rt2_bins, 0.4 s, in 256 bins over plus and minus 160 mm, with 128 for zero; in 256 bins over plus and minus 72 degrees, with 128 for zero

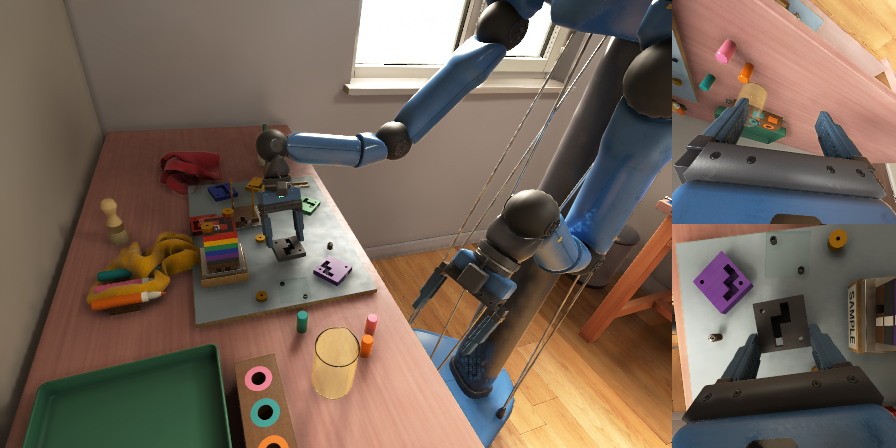R 614 -54 56, -8 43 -90, 98 20 1, 67. L 398 314 146, 50 16 -85, -41 91 -7, 94. Base. Camera 715 651 626, -25 -77 -59, -97 24 9

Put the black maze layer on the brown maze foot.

0 131 120 154 128 128 172 100 128 128 128 128 128 128 0 128 128 128
